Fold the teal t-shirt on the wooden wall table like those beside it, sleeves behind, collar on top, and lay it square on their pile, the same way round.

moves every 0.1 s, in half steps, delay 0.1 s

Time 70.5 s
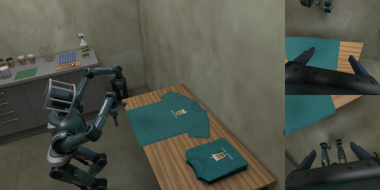C535 R432760550501600500517500401110e412723479 L434760642500600501484499599110e364720667

hold
E491504
E467516
E433532
E400547
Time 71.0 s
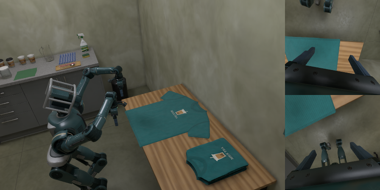C535 R432760550501600500517500401110e412723479 L434760642500600501484499599110e364720667

E377558
E368563
E374560
E395550
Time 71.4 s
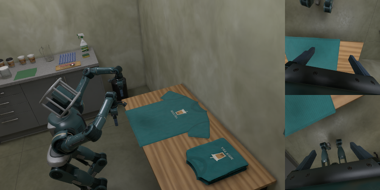C535 R432760550501600500517500401110e412723479 L434760642500600501484499599110e364720667

E429534
hold
hold
hold
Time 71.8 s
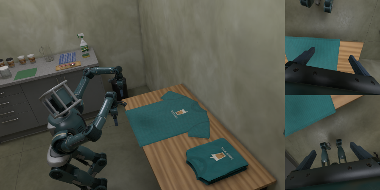C535 R432760550501600500517500401110e412723479 L434760642500600501484499599110e364720667

hold
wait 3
B501500502
B504499509
B508497518
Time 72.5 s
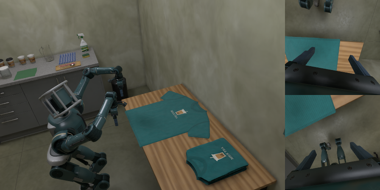C535 R432760550501600500517500401110e413723479 L434760642500600501484499599110e364720667

B511495527
B515494535
B519493542
B522493550
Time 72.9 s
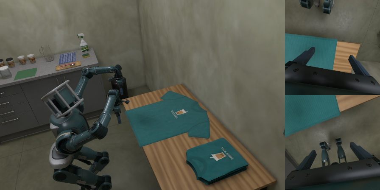C535 R438760558501600500526500403110e427723488 L431760650500600501475499597110e358720669

B525492557
B527491563
B530490569
B532489573
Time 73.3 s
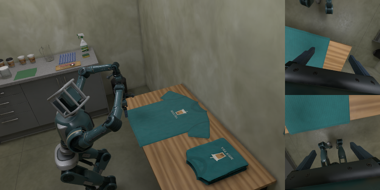C535 R447760576501600500543500410110e450723506 L424760665500600501458499591110e349720671

B534489577
B535489580
B536489582
B536489582
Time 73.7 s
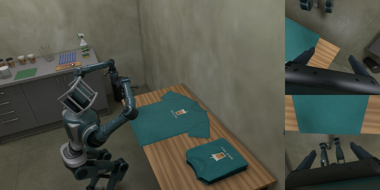C535 R454760602501600500563500422110e474723534 L411760683500600501438500579110e336720670

B536489582
B535489581
B534489579
B533489576
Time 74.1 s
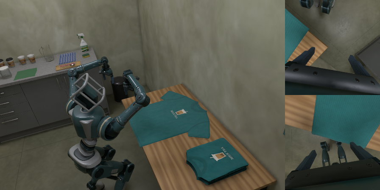C535 R455760626501600500578500437110e487723560 L395760696500600501423500563110e326720668

B532490572
B530491567
B527491562
B524492556
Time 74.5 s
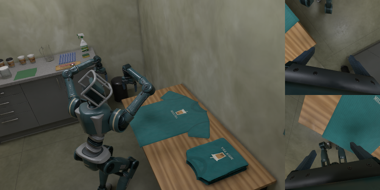C535 R450760653501600500591500458110e497723600 L375760707500600501410500543110e314720662

B521493549
B518494541
B514494533
B510496525
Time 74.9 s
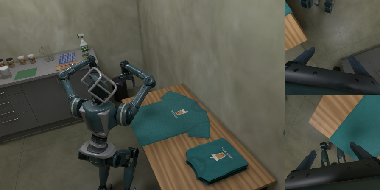C535 R444760667501600500595500470110e498723617 L363760710500600501405500531110e309720659

B507497516
B503499507
hold
hold
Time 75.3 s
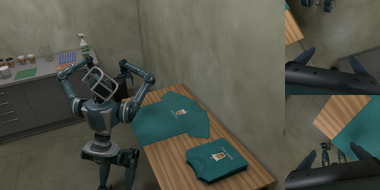C535 R441760672501600501597500475110e498723625 L358760711500600500403500526110e307720657

hold
hold
hold
hold
R504500501500500500496 L504500498500498500496
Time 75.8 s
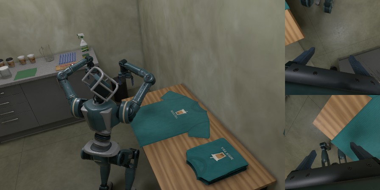C535 R441760672500600501597500475110e498723625 L358760711500600501403499526110e307720657

R512502501500502500493 L507502493500498500493
R521504502501504498500 L513502487500496500500
R531506501501504498496 L521504483500492500496
R540506501501504498500 L531506475500488500500
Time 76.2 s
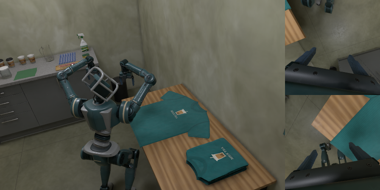C535 R445761672501600501596499473100e499723624 L360761709500600500403499523100e307720657

R551508503504506498497 L537508470500484500497
R563510504505508496500 L543510461500482500500
R570512504503510495496 L549512456500480500496e514482493
R582514504503512495500 L557514452500476500500e522476493
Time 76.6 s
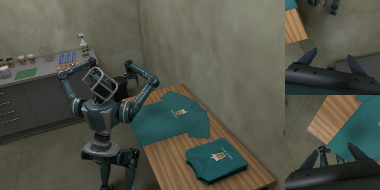C535 R458763673504600504595498467092e507727618 L370763700499600501400499509092e310717656

R589516504505514496497 L563516446498474499497e526476493
R595518506505514496500 L568516442498472499500e532476495
R598520506504514493496 L569518440500468500496e538476494
R599520507504514493500 L568520442500468500500e542474495
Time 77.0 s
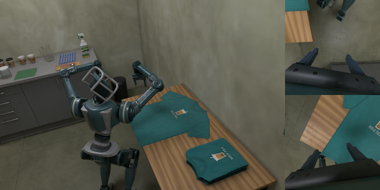C535 R476766674507600507591497459086e514731612 L383766690499600500400499491086e315713655

R598522506506516494497 L567522444498468499497e546474493
R595522506506516494500 L564522444499468497500
R590522506507516493496e521518469 L563522446500468500496
R588522506507514493500e519516472 L560522447500468500500
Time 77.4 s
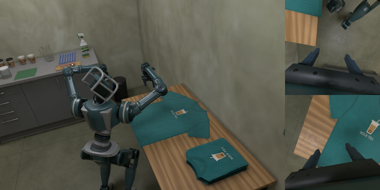C535 R497771676512599510586495449079e520736605 L397771677499600500406500467079e325707653

R588524506506514494497e517518475 L559522448500468500497
R584526504504516493500 L557524452498468499500
R582524504506516494496 L556524453498468499496
R578524507506516494500 L553524454500468500500
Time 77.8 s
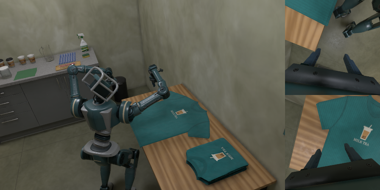C535 R515776677517598512579494439072e524740600 L410777667499600500416499445072e337703651

R578524507507516493497 L551524457500468500497e559484477
R573526506507514493500 L548526460500468500500
R572526505506514494496 L546524461501468498496
R569526505504516493500 L545526463499470497500
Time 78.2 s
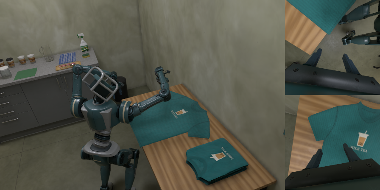C535 R532781678522596515571494430065e526744597 L421782657499600500432499427065e350700647

R566526506504516493497 L542526463498470499497
R564526505506514494500 L540526466500468500500
R563528504506514494496 L538526468500468500496
R559528506507516493500 L535528470500468500500
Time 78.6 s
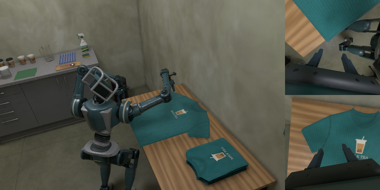C535 R546787680528595516563495422058e527747597 L430788650499600501451500413058e361699642

R552526506507514493500 L531526475500470500500e536512497
R532514502505508496500 L519516486498482499500e510522531
Le489530555
R499500502 Le482534563
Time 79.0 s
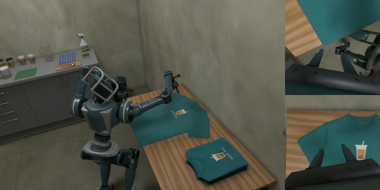C535 R555791680532593517556496417057e528749597 L435792645500600500467500406057e367703646

R499500502 Le484540564
Le486546563
Le489552560
Le492558558
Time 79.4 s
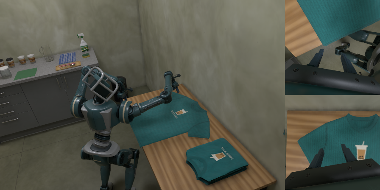C535 R555791681532593517556496417057e528749597 L435792645500600500466499406057e364713659

L499500502502500501500e495562554
L501500503e498566549
Re497492501 Le500570546
Le504572541
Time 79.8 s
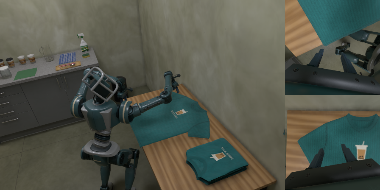C535 R555791681532593517556496417057e527749597 L435793645499600500466500406057e364725669

R501500498500502500497 L500500500501498498497e506588545
R518510502501506498500 L509512497501488498500e516564526
R538522504503512495500 L521522483500476500500
R548528504506514494500 L527528477499470502500e533514494
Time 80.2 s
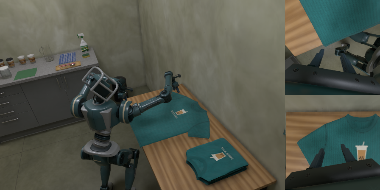C535 R558792681534593517553496416054e527748597 L436794644500600500472500404054e366738675

R547530505506514494500 L523530480500468500500e531518494
R544528506506516494500 L521530483500468500500
R542530506506516494500 L520530485500468500500
R539530507506514494500 L516530487500468500500
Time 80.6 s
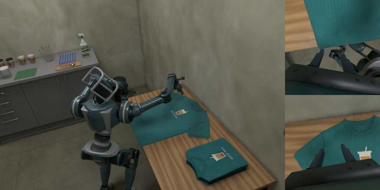C535 R568799682539591517543498410054e527751600 L441800640500600500496500400054e372741673

R537530506504514493500 L514530490498470499500
R533530505503512495500 L513530492498474499500
R530530506502506497500 L510530492500480500500
R530530506 L509532494500486500500
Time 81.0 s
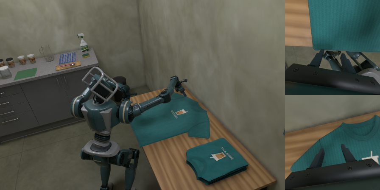C535 R575806684544589516534500406054e526754604 L444807638500600500517500401054e376743672

R528532505501500498500 L509534494500488500500
R523532506 L508534496500488500500
R521532505 L505530496500490500500
R517528504 L504528498500492500500
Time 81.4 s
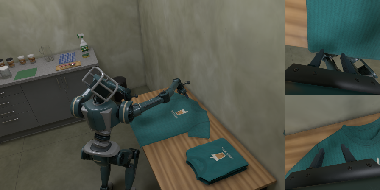C535 R581813685544588516534500406054e525757608 L446814637500600500526500403054e380745671

R515526503 L504526498500492500500
R512522503 L503524499500494500500
R508520503 L501520498500494500500
R505516503 L501514498
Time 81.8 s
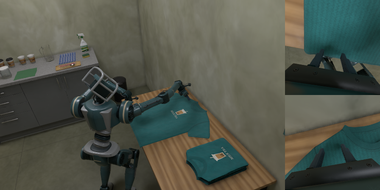C535 R584818686544588516534500406054e524761611 L447820637500600500531500405054e381748671

R504512501 L500512500500496500500
R504508501 L500508500
L500506500
R500502500
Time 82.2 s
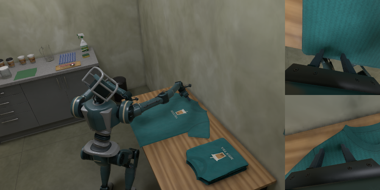C535 R585821686544588516534500406054e523763613 L447822636500600500534500406054e382749671

hold
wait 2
R502504501 L500504500
R504508501 L500508500
R505510503 L500510500
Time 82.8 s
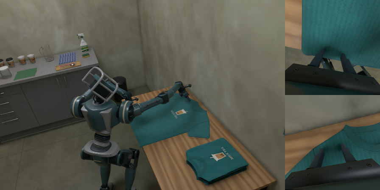C535 R585821686544588516534500406054e523763613 L447822637500600500533500406054e382750671

R505508503 L500512500
R503508502 L500510500
R506506499 L500508500
R503506499 L500506500
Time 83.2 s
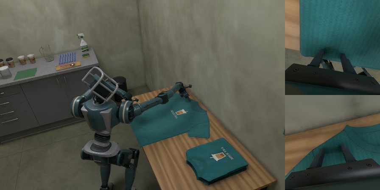C535 R586823687544588516534500406054e522764615 L447825637500600500534500406054e382751671

R503506499 L500506500
L500506500
R502506501 L500506500
L500506500
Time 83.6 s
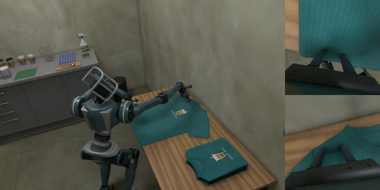C535 R586823687544588516534500406054e522765615 L447826637500600500534500406054e382751671

hold
R502508501
hold
hold
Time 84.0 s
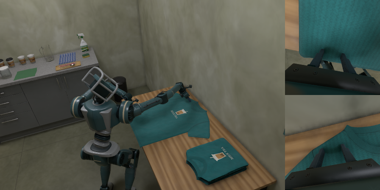C535 R587823687544588516534500406054e521765615 L447826637500600500534500406054e382751671

hold
hold
R503508499500500500494 L500506500500500500494
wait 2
R500508500 L500504500
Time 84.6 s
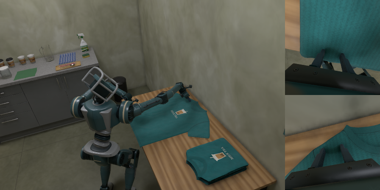C535 R587823687544588517534501406048e522765615 L447826636500600501534501406049e382751671

R500508500497500501495 L500504500499500502495
L500506500
hold
R500508500500500500500
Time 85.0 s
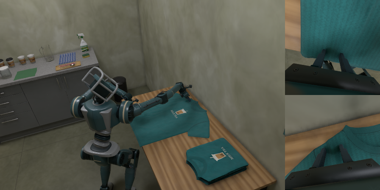C535 R587823687544588516534500406044e521765616 L447826636500600500534501406044e382751671

R500508500500500500495 L500506500500500500494
hold
R503510499
hold
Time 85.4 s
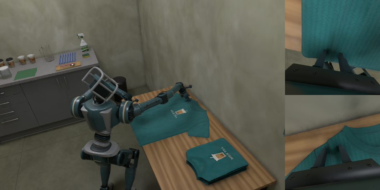C535 R587823687544588517534501406039e521765616 L447826636500600501534501406039e382751671

R501508498499500502494 L500504500499500502495
L500506500
hold
hold
R500510500498500499495 L500506500500500500494
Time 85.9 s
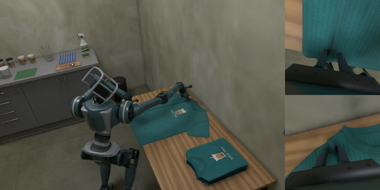C535 R587823687544588517534501406033e521765616 L447826636500600500534501406034e383751671

hold
hold
hold
R501510498499500502495 L499506502500500500495
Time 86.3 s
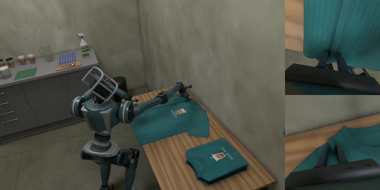C535 R587823687545588516534500406029e521765615 L447826636500600501534501406029e382751671

hold
hold
hold
R500508500499500502494 L500504500499500502494
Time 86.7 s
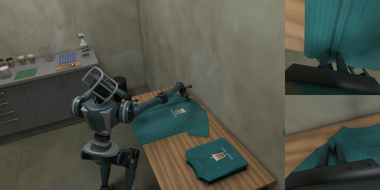C535 R587823687544588516534501406024e521765616 L447826636500600501534501406024e382751671

L500506500
R502510501
R502510501498500499500
R500510500498500499495 L500506500500502500495
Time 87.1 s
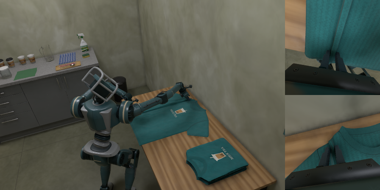C535 R587823687544588516534501406019e521765616 L447826636500600500534500406019e382751671

hold
hold
L499506502499500502500
R501510498499500502493 L499506502499500502493
R501510498499500502493 L500506500499500502493
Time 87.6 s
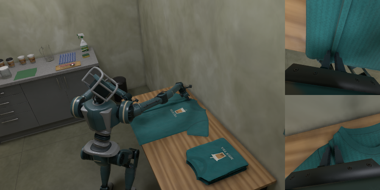C535 R587823687545588516534500406014e521765616 L447826636500600500534500406014e382751671

L500506500
hold
L500506500500500500500
hold
hold
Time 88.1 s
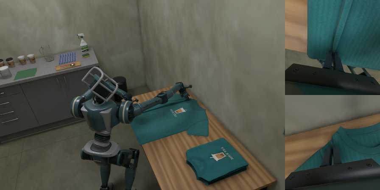C535 R587823687544588516534500406007e521765616 L447826637500600500534500406007e382751671

hold
hold
hold
hold
hold
hold
L500508500
hold
L500506500
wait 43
R501506498 L500504500
R501502498 L500498500
R501492498 L500490500
R501482498 L500480500
R501470498 L498468499500500500495
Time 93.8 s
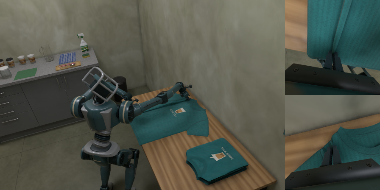C535 R587823687544588516534500406006e521765616 L447825637500600500534500406006e382751671

R500462500 L498462499
R500460500 L498460499
R500460500 L500460500
R498462499 L498460499
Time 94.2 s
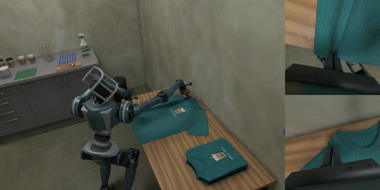C535 R587814686544588516534500406006e522760615 L447816636500600500534500406004e380746671

R498462499 L500462500
R500468500 L500468500499500502500
R500474500 L500474500
R500484500 L497482501
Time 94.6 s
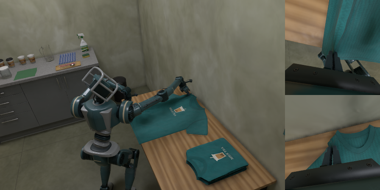C535 R587807686544588516534500406006e522757614 L447808636500600500534500406004e380743670

R501490498 L499490502
L500496500
R502498501
hold
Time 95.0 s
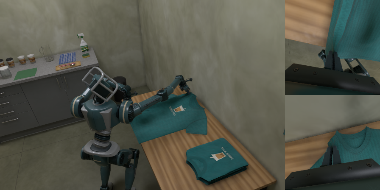C535 R587805686544588516534500406006e522757614 L446806636499600500534500406004e379742670

hold
hold
hold
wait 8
R500500500500500500497
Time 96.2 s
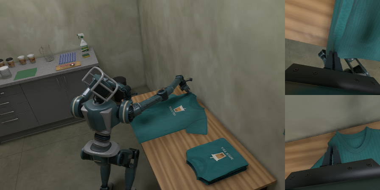C535 R587804686544588516534500406006e522757614 L446806636499600500534500406004e379742670

hold
hold
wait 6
R500498500 L500496500
R500490500e500486500 L500488500e500486500
